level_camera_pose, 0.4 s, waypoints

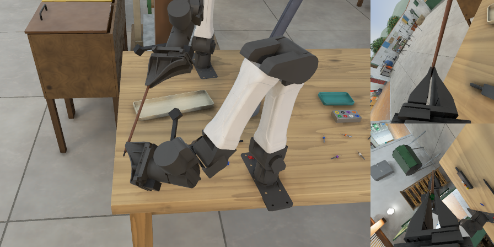R -74 510 764, -25 48 -84, 37 85 38, 11. L -111 596 616, -85 30 44, 47 81 36, 6. Camera 708, 3 64 76, 100 -4 0
R482627441475548416537585538011 L472649404415530544547581536006

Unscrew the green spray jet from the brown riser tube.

R482627441475549416481582554022 L472649404416530545547581535000
